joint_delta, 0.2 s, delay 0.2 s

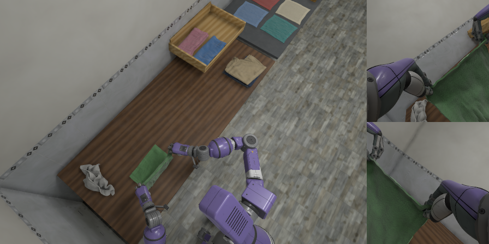R joints 101 59 -72 120 33 -45 55, 592 -131 264, 50 20 -84, 78 32 54, 0, tips 13 38 124, 22 48 125, 3 50 126, -13 47 122. L joints 66 37 -23 122 35 -68 23, 585 130 273, 50 -20 -84, -78 31 -54, 0, tips 14 -39 125, 22 -49 125, 6 -50 126, -12 -46 122. Torso joints 418. Base. Camera 312 140 1583, 24 -33 -91, -79 -62 2

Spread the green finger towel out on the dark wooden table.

R473523491558500459515500t506531485i496482491m501490495 L453523499557502456528501t505465483i497519491m499511494r500499500 B500500500
